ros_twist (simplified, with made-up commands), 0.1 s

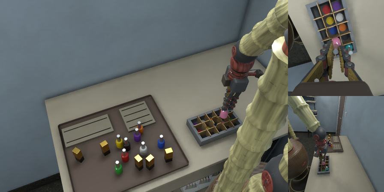R 443 27 154, 0 2 -100, 99 11 0, 12. Base. Camera -233 344 1011, 65 2 -76, -1 -100 -3

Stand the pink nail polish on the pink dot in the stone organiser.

twist: {linear: {x: 0.002, y: -0.004, z: -0.005}, angular: {x: 0.00, y: 0.00, z: 0.00}}
gripper: {position: 0.008}
cmd_vel: {linear: {x: 0.000, y: 0.000}, angular: {z: 0.00}}
